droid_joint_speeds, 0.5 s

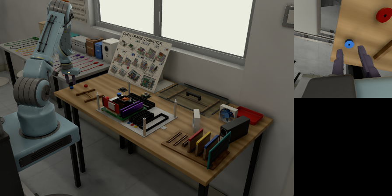R joints -30 47 19 103 -36 40 28, 436 360 47, 0 0 -100, 46 -89 0, 31. Torso joints 475. Base. Camera -375 -1028 742, 65 60 -46, 68 -73 0

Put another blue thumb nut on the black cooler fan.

[-0.01, 0.04, -0.02, 0.00, 0.00, -0.06, 0.03, 0.57, 0.000, 0.000, 0.000, 0.000]
